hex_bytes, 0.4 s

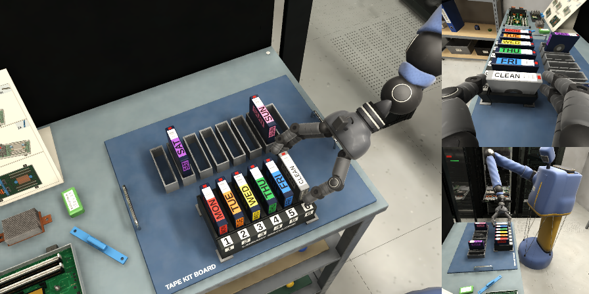R 128 796 454, -77 54 -33, -40 -1 92, 109, tips 0 -68 176, 15 64 178, -15 63 179. Base. Camera 900, -4 84 55, 100 4 0

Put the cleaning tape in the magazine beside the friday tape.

9DE7F26597FA7FC82E39180080F803800811800800812800800800800
